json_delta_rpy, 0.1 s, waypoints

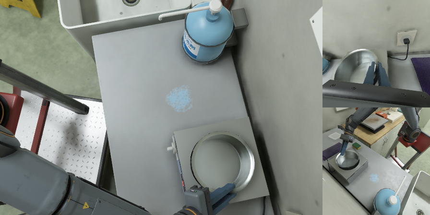R 821 -108 969, 64 46 -62, 32 -89 -33, 12. Camera 614 -88 1849, -3 21 -98, 99 15 0

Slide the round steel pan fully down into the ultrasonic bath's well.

{"arm": {"position": {"x": 0.1, "y": 0.0, "z": -2.6}, "rotation": {"roll": 0.3, "pitch": 0.1, "yaw": 0.0}, "grip": 0.00}}
